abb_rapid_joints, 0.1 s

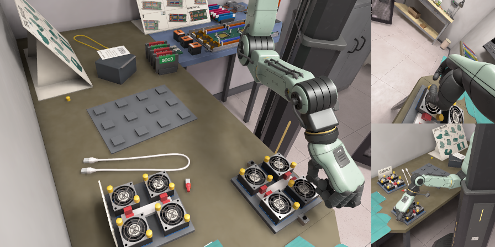R joints -107 6 102 16 -74 -25, -139 470 52, 0 1 -100, -68 73 1, 6, tips 22 38 124, 23 76 131, 8 52 89, -13 48 79. Torso joints 746. Base. Camera 166 867 594, 9 -72 -69, -98 -18 5
MoveAbsJ [-107.2,5.6,102.5,15.8,-74.3,-25.4], vmax, fine, tool0;
g_MoveTo 6.4;
Set_thumb [21.8,38.4,124.3];
Set_index [23.5,75.7,130.8];
Set_middle [8.3,52.1,89.3];
Set_ring [-13.4,48.2,79.3];
Set_torso [745.9];
Set_base [0.0,0.0,0.0];

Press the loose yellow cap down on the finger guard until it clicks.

MoveAbsJ [-107.3,5.7,100.2,15.9,-72.4,-25.8], vmax, fine, tool0;
g_MoveTo 8.2;
Set_thumb [22.8,36.5,130.3];
Set_index [23.4,75.7,130.8];
Set_middle [8.3,52.2,89.5];
Set_ring [-13.4,48.8,78.7];
Set_torso [744.4];
Set_base [-0.2,0.0,0.0];
